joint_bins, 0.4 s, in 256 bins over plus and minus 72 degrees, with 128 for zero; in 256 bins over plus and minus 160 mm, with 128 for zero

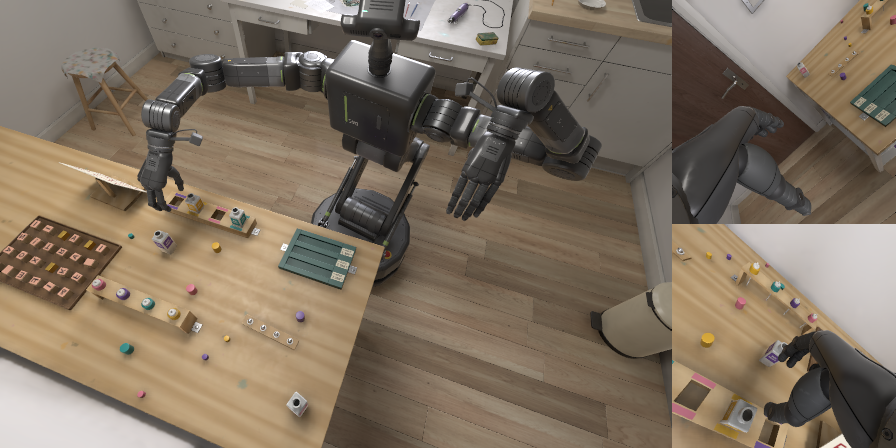R joints 99 58 -76 86 78 -69 17, 611 -338 142, -1 0 -100, 98 19 -1, 58, tips 15 10 125, 24 83 126, 7 83 126, -10 41 63, -22 40 56. L joints 155 79 -92 118 102 -103 40, 348 351 336, 0 0 -100, -100 0 0, 96, tips 15 12 123, 21 -106 124, 4 -106 125, -13 -107 122, -28 -104 102. Torso joints 189. Base. Camera 889 334 901, -48 -26 -84, -51 86 2

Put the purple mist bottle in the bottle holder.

126 103 128 87 127 135 114 154 128 129 128 128 128 128 128 128 128 128 128 129 128 128 129 128 128 128 128 128 128 128 255 128 128 128 128 128 128 128 128 128 128 128 128 128 128 128 129 128 128 128
